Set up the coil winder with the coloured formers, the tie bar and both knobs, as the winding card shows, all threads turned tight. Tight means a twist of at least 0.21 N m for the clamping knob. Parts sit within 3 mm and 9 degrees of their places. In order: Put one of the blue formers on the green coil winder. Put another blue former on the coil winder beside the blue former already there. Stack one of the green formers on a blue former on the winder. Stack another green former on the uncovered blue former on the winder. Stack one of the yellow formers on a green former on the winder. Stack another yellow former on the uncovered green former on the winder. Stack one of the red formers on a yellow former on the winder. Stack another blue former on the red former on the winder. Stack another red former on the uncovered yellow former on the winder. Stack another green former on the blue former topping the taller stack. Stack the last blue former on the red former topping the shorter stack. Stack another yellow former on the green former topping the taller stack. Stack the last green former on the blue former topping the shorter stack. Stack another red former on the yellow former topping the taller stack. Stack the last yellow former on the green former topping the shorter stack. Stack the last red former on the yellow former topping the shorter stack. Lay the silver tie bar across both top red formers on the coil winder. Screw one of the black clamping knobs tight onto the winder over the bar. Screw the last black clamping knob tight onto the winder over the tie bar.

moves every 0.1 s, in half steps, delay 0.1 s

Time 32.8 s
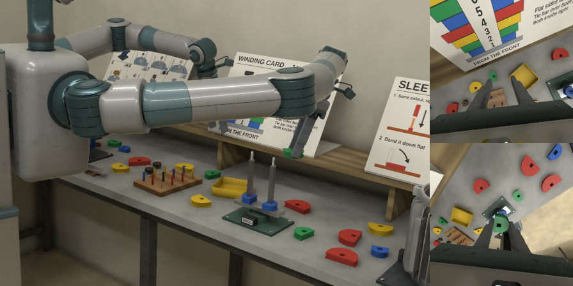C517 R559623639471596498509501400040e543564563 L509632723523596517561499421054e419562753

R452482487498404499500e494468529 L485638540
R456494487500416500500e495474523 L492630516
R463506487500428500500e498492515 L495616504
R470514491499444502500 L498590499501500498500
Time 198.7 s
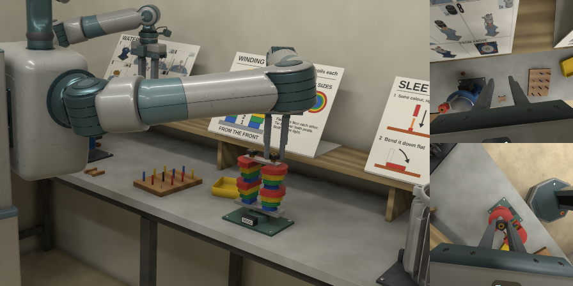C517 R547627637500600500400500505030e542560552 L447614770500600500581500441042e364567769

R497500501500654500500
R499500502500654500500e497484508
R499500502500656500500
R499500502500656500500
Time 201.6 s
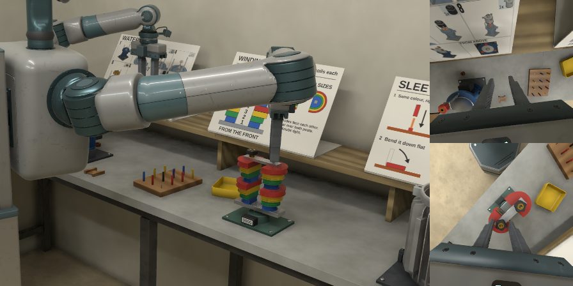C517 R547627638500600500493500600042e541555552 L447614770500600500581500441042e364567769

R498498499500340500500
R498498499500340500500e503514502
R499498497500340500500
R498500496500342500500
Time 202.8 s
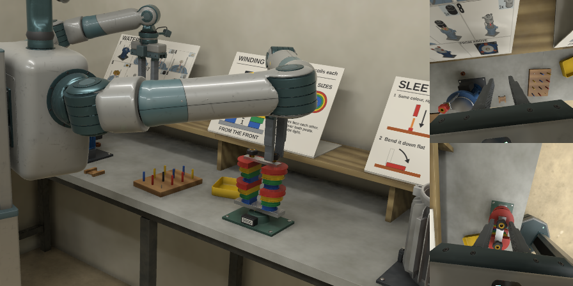C517 R547627638500600500448500414042e542562552 L447614770500600500581500441042e364567769

R498498499500342500500e502512504
R499498497500350500500
R499498497500388500500
R499498497500434500460
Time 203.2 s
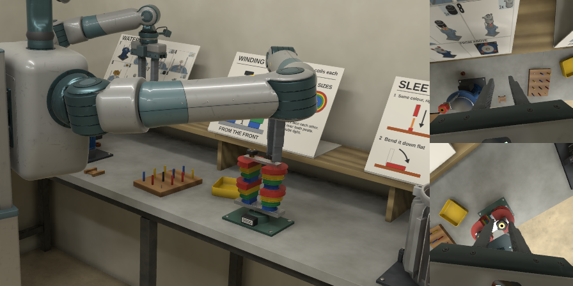C517 R547627638500600500530500404042e542564552 L447614770500600500581500441042e364567769

R498498499500472500460
R498498499500490500460
hold
hold
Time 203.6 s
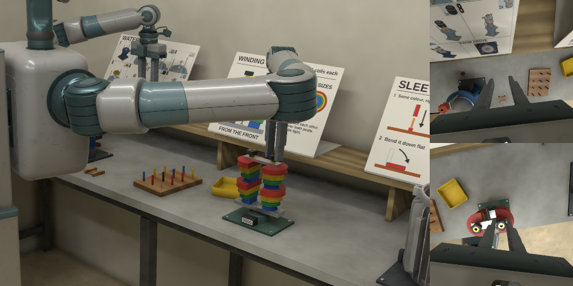C517 R547627638500600500555500417030e542564552 L447614770500600500581500441042e364567769

hold
R498498499500548500500
R498498499500594500500e499490502
R498498499500636500500
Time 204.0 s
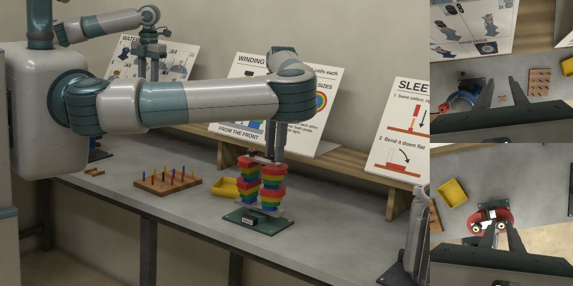C517 R547627638500600500553500415030e542564552 L447614770500600500581500441042e364567769

R498498499500652500500
R498498499500656500500
R498498499500658500500e499486506
R498498499500658500500
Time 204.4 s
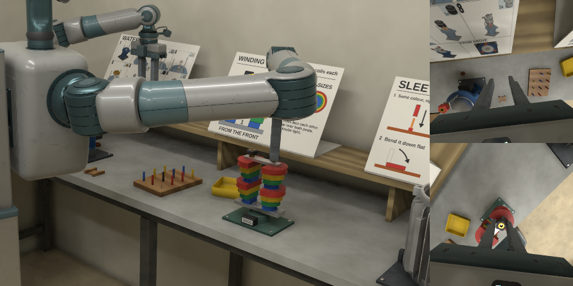C517 R547627637500600500481500402030e542563552 L447614770500600500581500441042e364567769

R498498499500660500500
R497498501500660500500
R497498501500660500500e499486506
R497498501500658500500
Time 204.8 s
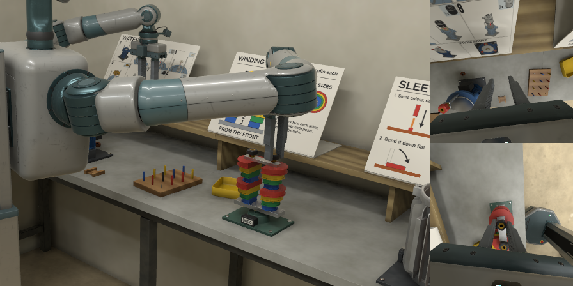C517 R547627637500600500414500449030e542561552 L447614770500600500581500441042e364567769

R497498501500658500500
R498498499500658500500
R498498499500660500500e497484508
R500498500500660500500
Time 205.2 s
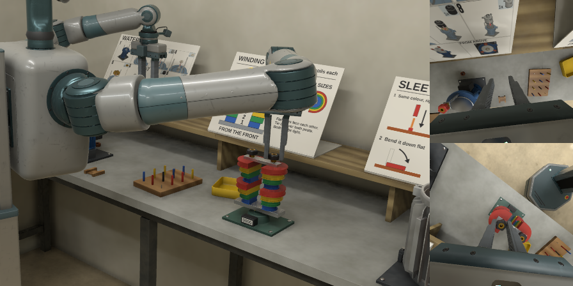C517 R547627637500600500405500530030e541559552 L447614770500600500581500441042e364567769

R500498500500660500500
R500498500500660500500
R500498500500660500500e497484508
R500498500500660500500
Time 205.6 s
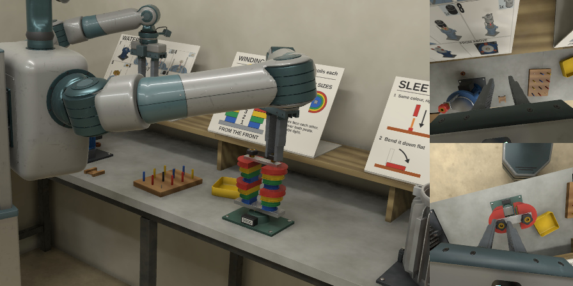C517 R547627637500600500459500591030e541556552 L447614770500600500581500441042e364567769

R500498500500658500500
R500498500500658500500e496480510
R500498500500658500500
R498498499500660500500
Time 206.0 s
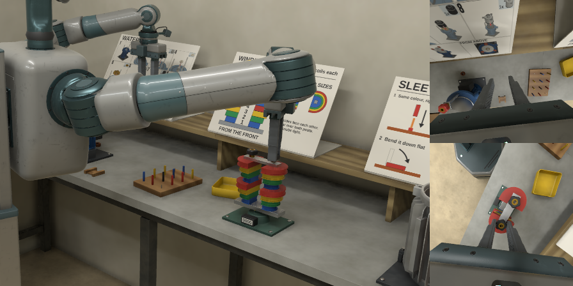C517 R547627638500600500541500591030e540554552 L447614770500600500581500441042e364567769

R498498499500652500500
R498498499500614500500
R498498499500566500512
hold
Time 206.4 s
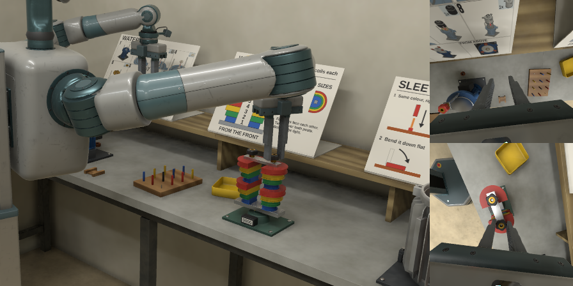C517 R547627638500600500594500534030e540551553 L447614770500600500581500441042e364567769

hold
hold
hold
hold
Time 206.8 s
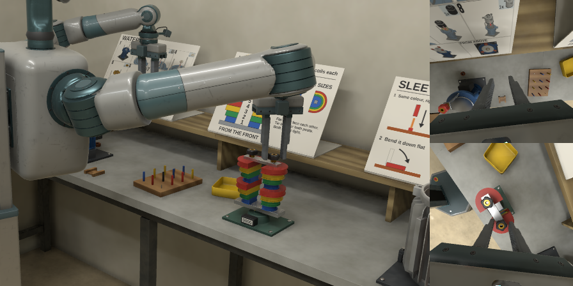C517 R547627638500600500597500522042e540551553 L447614770500600500581500441042e364567769

R499500497500454500500
R499500497500406500500e502508504
R499500497500366500500
R498498499500350500500
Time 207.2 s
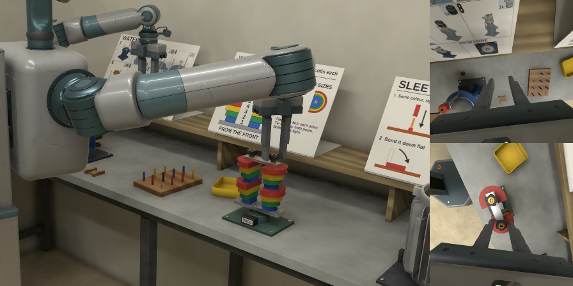C517 R547627638500600500588500547042e540552553 L447614770500600500581500441042e364567769

R498498499500344500500
R498498499500342500500e505518503
R498498499500340500500
R498498499500340500500
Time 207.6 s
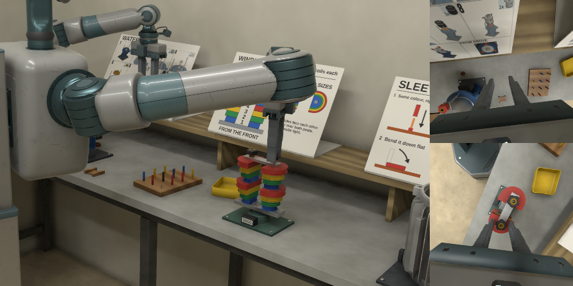C517 R547627638500600500525500597042e541554553 L447614770500600500581500441042e364567769

R499498497500340500500e503514502
R499500497500340500500
R499498497500340500500
R498498499500340500500
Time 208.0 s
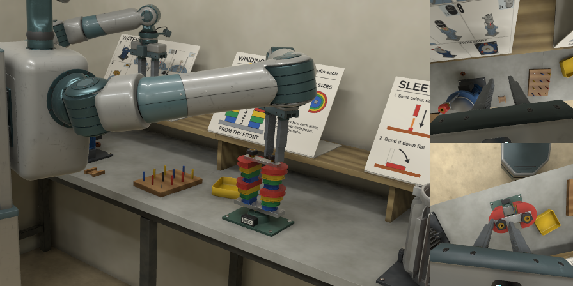C517 R547627638500600500444500583042e541556553 L447614770500600500581500441042e364567769

R498498499500340500500e503514502
R498498499502342501500
R499498497502342501500
R499498497500342500500
